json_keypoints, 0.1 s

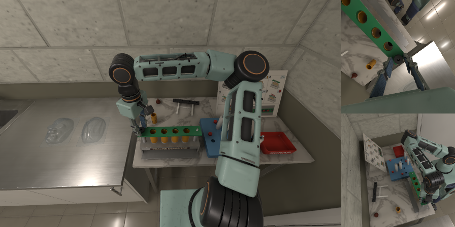R 332 253 194, 1 0 -100, -91 42 -1, 37. Base. Camera -1 132 646, 68 -2 -74, -3 -100 0
{"arm": {"points": [331.4, 253.2, 313.7, 358.2, 241.1, 193.9, 306.4, 265.3, 193.5]}, "base": [0.0, 0.0, 0.000]}

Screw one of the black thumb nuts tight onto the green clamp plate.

{"arm": {"points": [331.4, 253.2, 313.7, 350.4, 241.5, 193.8, 314.2, 264.7, 193.5]}}
